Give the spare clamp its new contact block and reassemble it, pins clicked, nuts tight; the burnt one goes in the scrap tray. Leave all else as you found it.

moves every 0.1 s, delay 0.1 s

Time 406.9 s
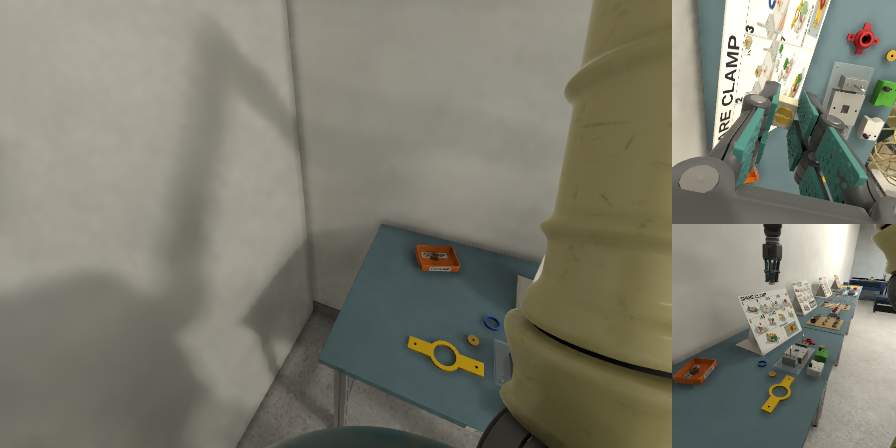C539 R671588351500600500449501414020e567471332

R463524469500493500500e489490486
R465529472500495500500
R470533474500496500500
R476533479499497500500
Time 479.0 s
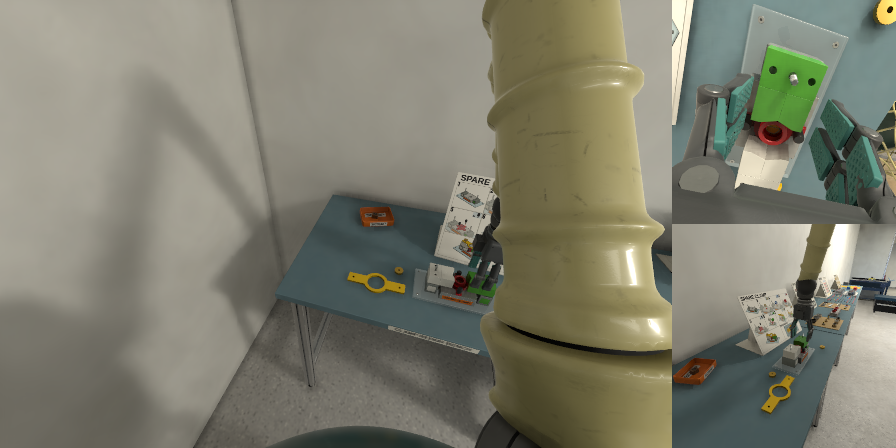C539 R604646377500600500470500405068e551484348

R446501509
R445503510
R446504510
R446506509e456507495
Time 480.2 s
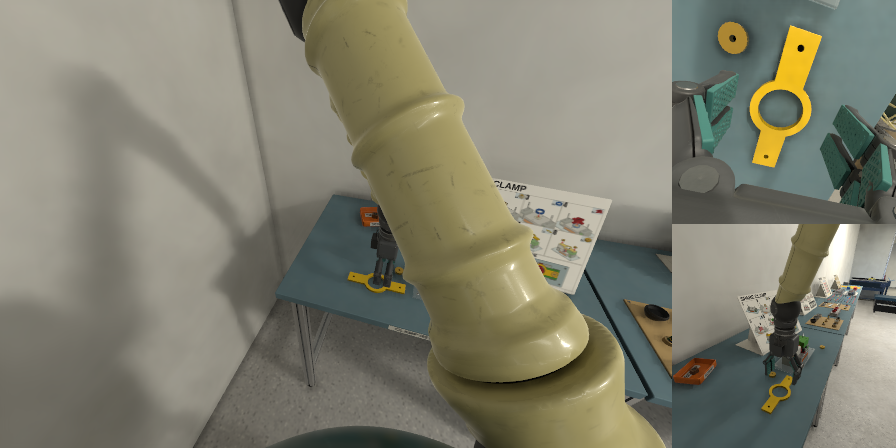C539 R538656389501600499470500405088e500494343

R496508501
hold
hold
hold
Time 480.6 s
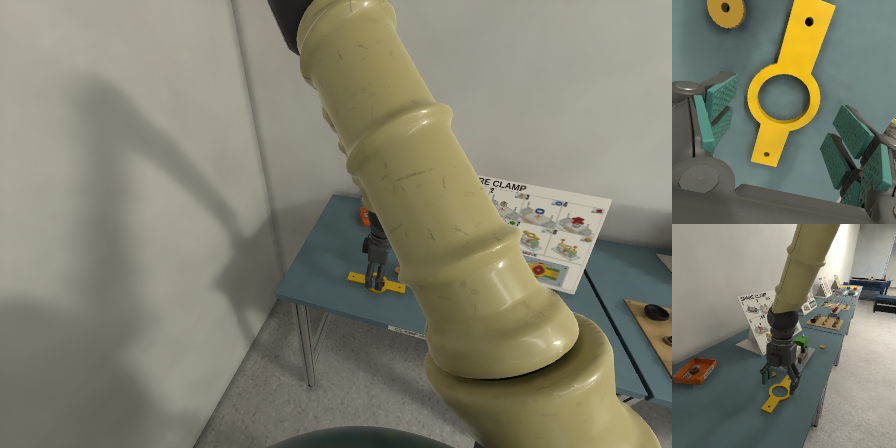C539 R534660389500600500470500405088e499497345

R501505500500501500500
R502512500
R502516500e505510512
R501516500
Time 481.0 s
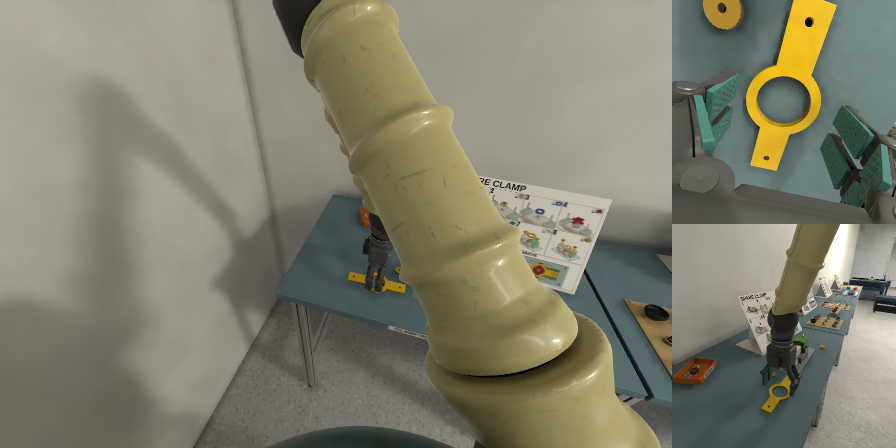C539 R535663390500600499469500405088e500498347

R499513499
R499509499
R500504500
hold
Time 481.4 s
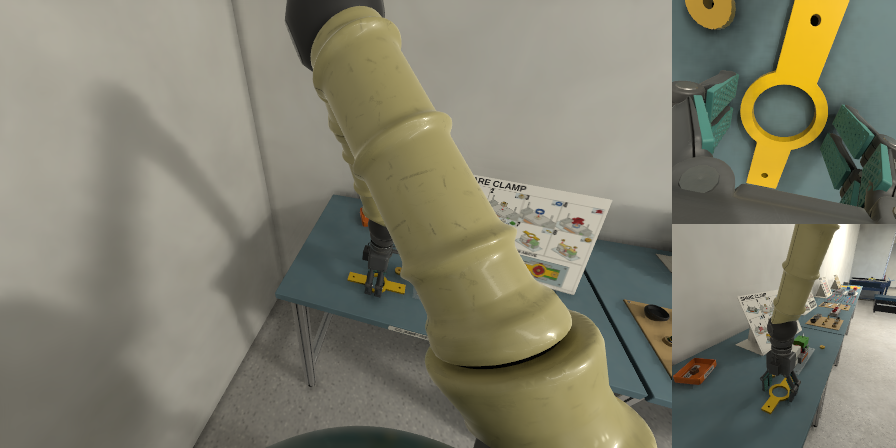C539 R535669390500600500469500405088e502502351

hold
hold
R500500500500500500481
hold
hold
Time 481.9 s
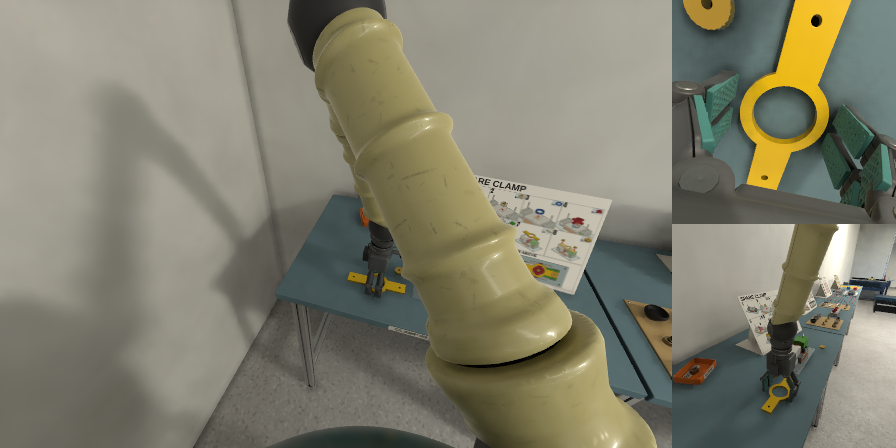C539 R535669390500600500469500405086e502502351

hold
hold
R500501499500500500494
hold
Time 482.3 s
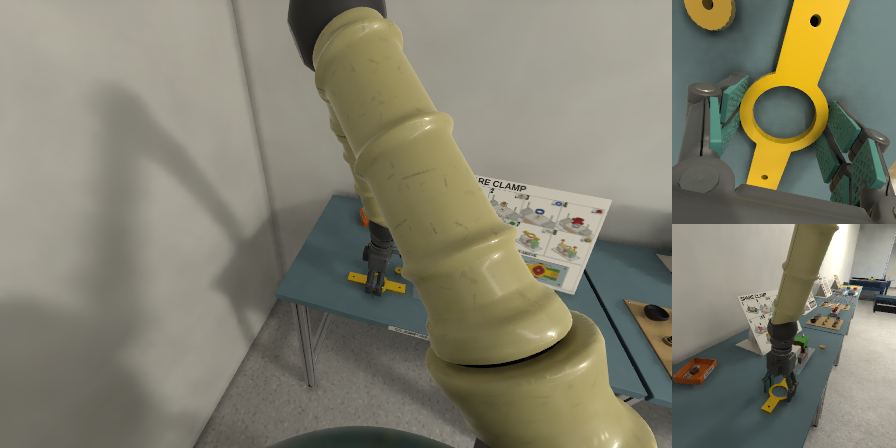C539 R535669390500600500469500405073e502502351

hold
R500497500
R500492500
R500483500
R502474499
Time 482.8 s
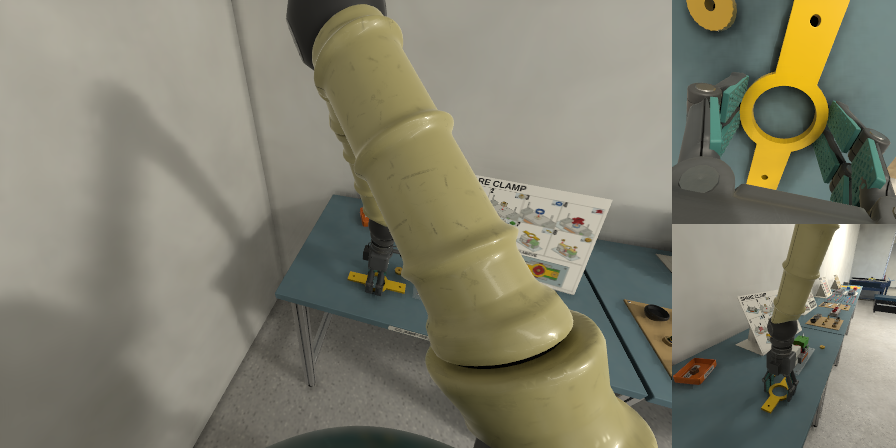C539 R535667389500600500469500405073e502501350

R510464498
R520458497
R532461495e506477481
R541467494
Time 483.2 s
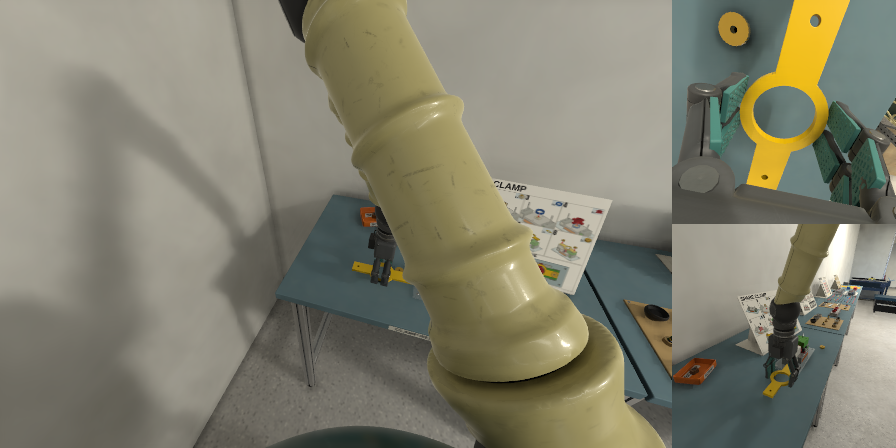C539 R540653389500600500469500405073e501492342

R546474493
R549479493
R552485493
R553489492
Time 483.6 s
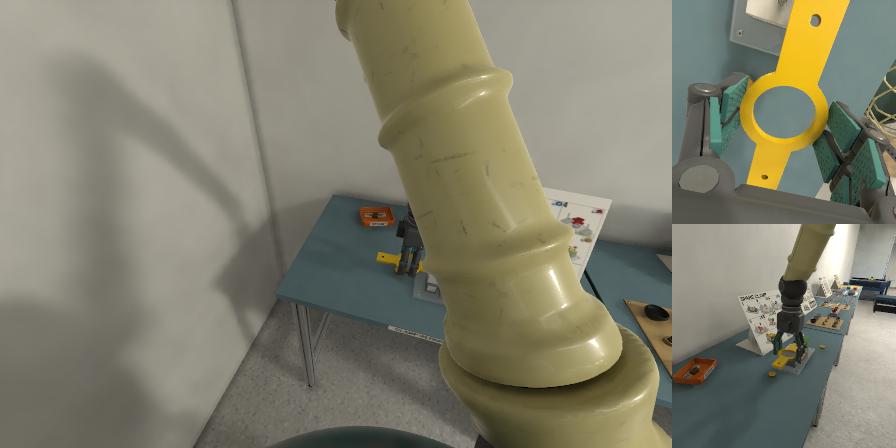C539 R559641386499600500469500405073e511484339

R553493492
R552496492
R550500492
R545504493
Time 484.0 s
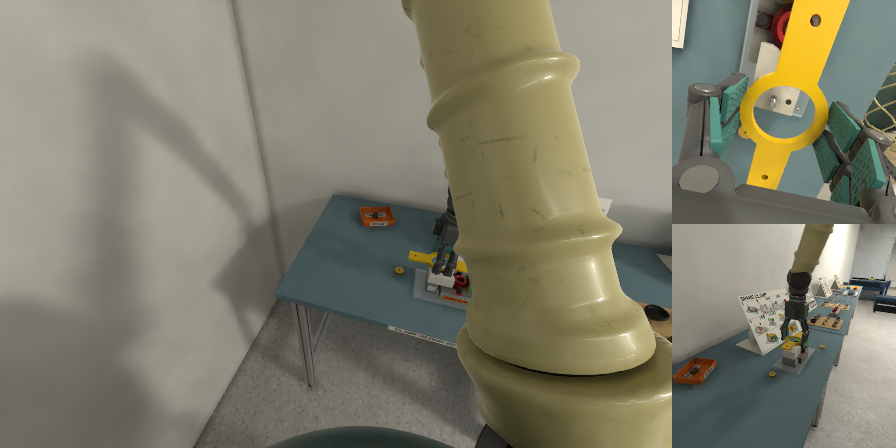C539 R581638383499600500469500405073e529480341

R531508496e523506511
R516509498e512507509
R505506499e505504505
Re502501501
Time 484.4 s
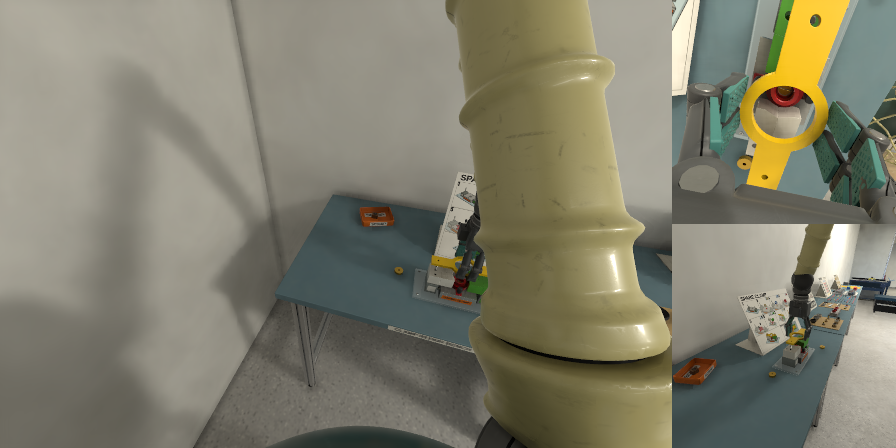C539 R595641381499600500469499405073e540482345

hold
hold
R499502500
R499504500
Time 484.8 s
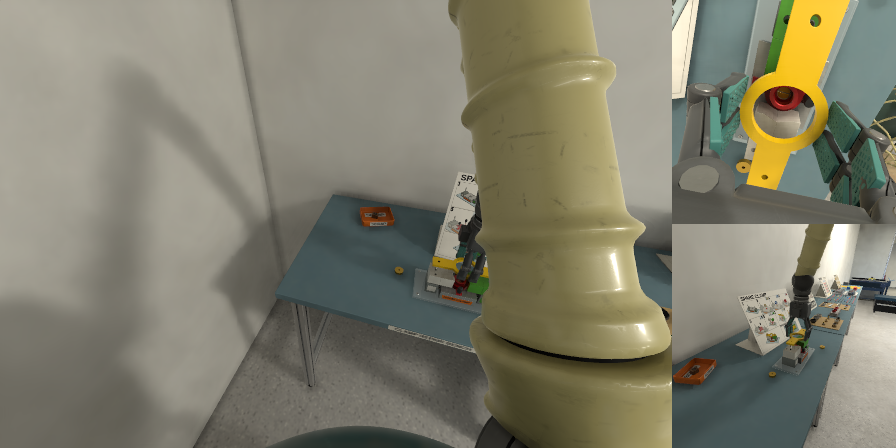C539 R596641381500600500469500405073e541482346

R500504499
R500504499
R499504500
R499504500
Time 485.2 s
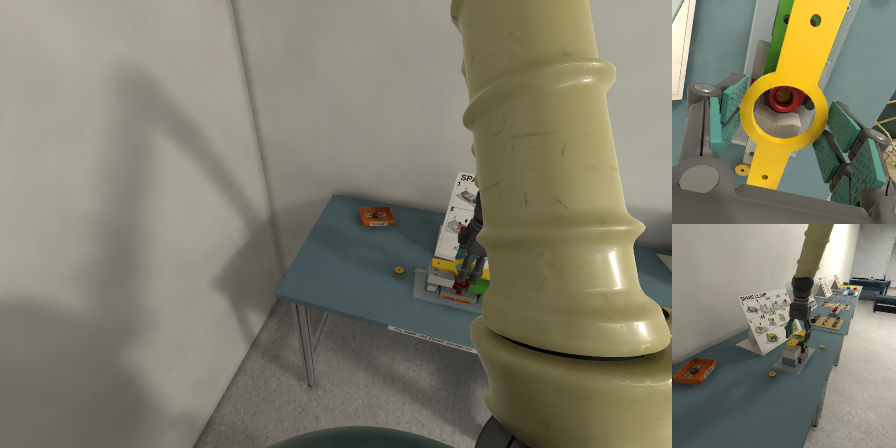C539 R596643381500600500469500405073e543483347

hold
hold
hold
R499503499
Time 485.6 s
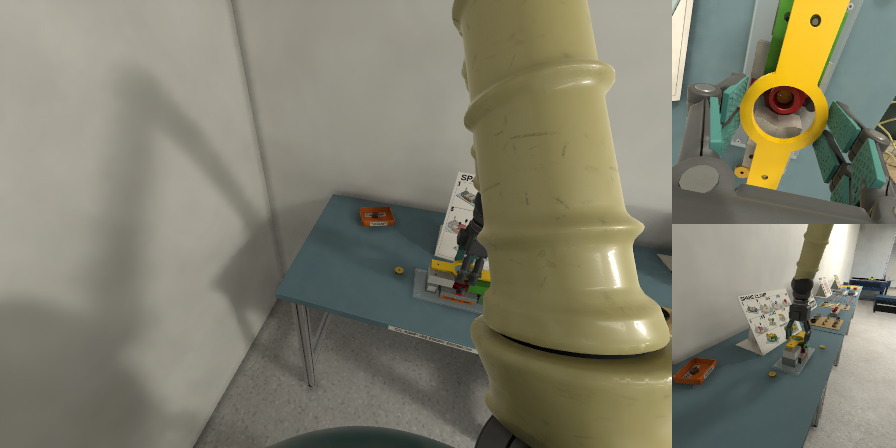C539 R595644381500600500469500405073e543483347

R500508500
R500509500
R500508500
R499505499
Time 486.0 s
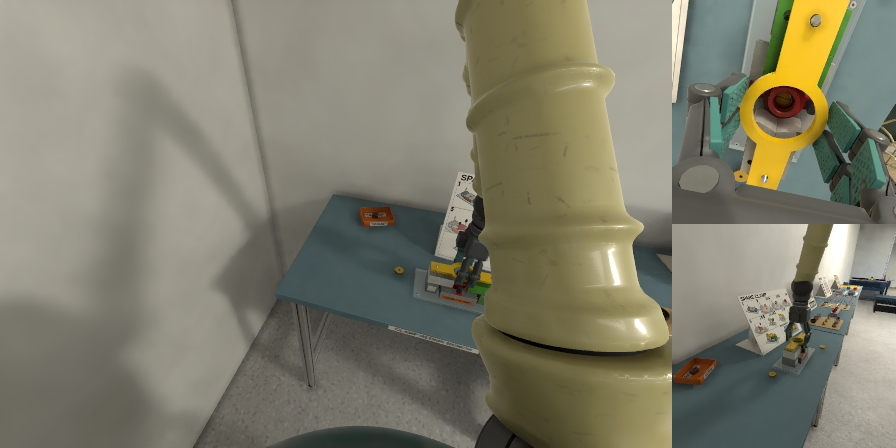C539 R595647381500600500469500405073e545485349

R499503499
hold
hold
hold
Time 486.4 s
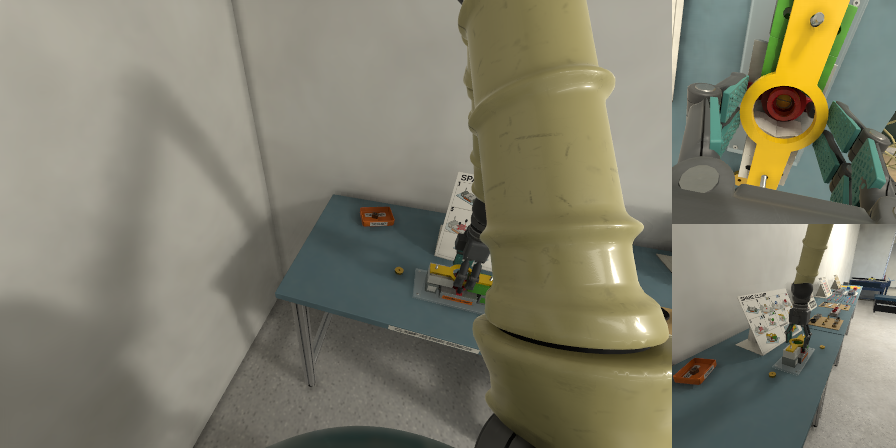C539 R595649381500600500469500405073e546486350

R500500500500500500515
hold
hold
hold
R499497499
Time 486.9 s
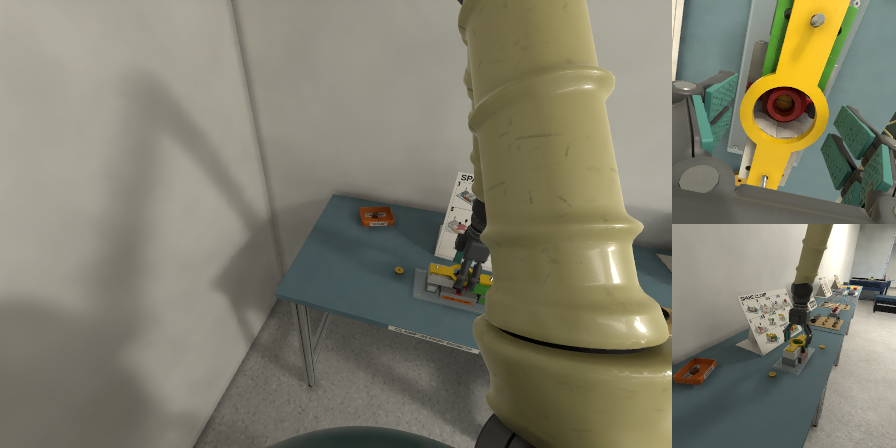C539 R596649381500600500469500405088e547486350

R499493499
R501485498500499500500
R503476496500496500500
R511475489500486499460
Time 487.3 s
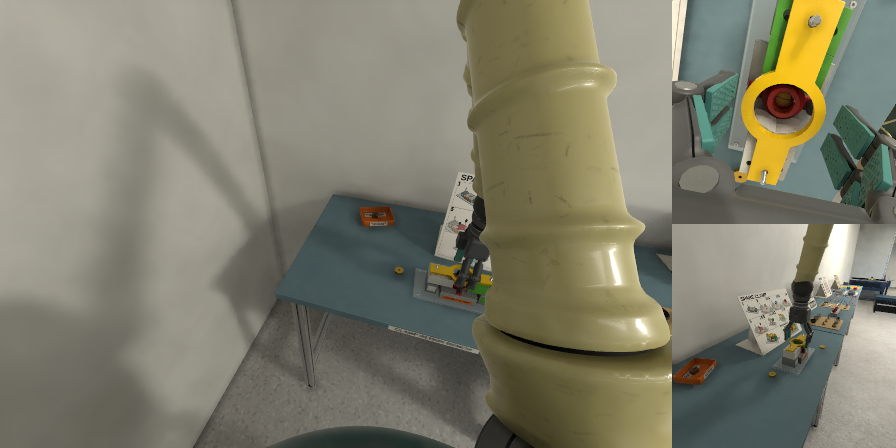C539 R596646380500600500470500405089e545484348

R522483478500473499460
R530493470500464500460
R533502467500460501477
R533508467500459500500
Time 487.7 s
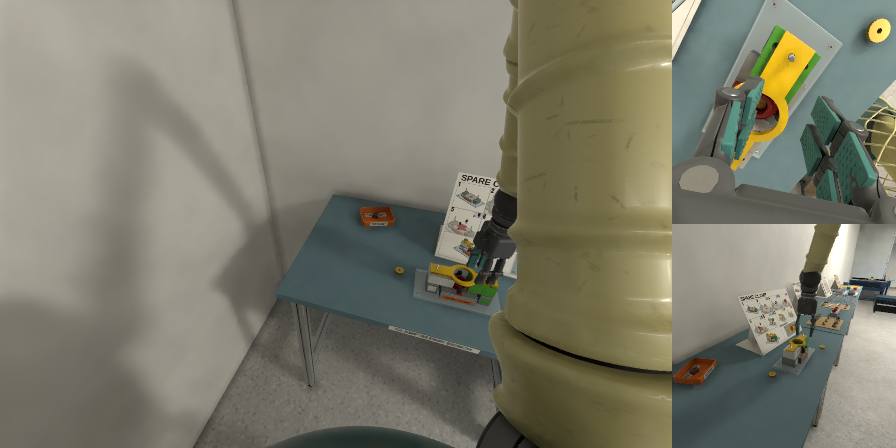C539 R604638372500600500505500400048e558475338

R531512467500459499500
R530515468499460499500
R530520469499462499500
R527525473500466499500
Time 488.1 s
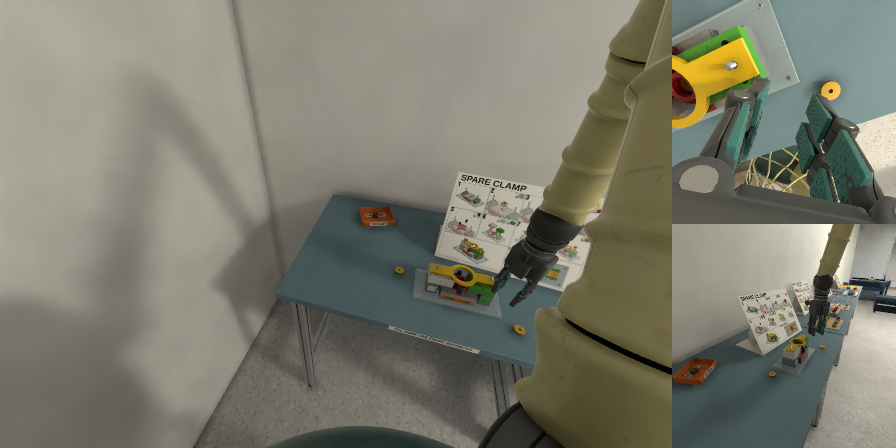C539 R618643358500600500561500421038e586473329

R522530478500473499500
R514528485500482499500
R506522493
R501513498
